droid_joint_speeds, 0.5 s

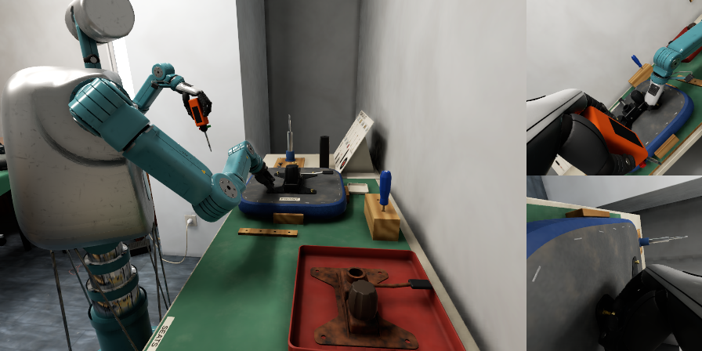R joints 46 14 -55 91 11 -61 -12, 578 -36 81, 50 -30 -82, 51 86 0, 0, tips 18 35 106, 19 56 108, 7 44 67. L joints 40 61 -1 131 88 -83 4, 416 252 347, 15 -15 -98, -69 69 -21, 36, tips 16 -21 124, 21 -72 126, 4 -73 125. Torso joints 300. Base. Camera 44 -945 492, 45 83 -32, 87 -49 -5

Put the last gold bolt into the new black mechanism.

[-0.15, -0.03, -0.16, 0.06, -0.77, 0.06, 0.15, 1.00, 0.000, 0.000, 0.000, 0.000, 0.000, 0.000, 0.000, 0.000, 0.000, 0.00, 0.00, 0.00, 0.00, 0.00, 0.00, 0.00, 0.78, 0.000, 0.000, 0.000, 0.000, 0.000, 0.000, 0.000, 0.000, 0.000, 0.000, 0.000, 0.000, 0.000]
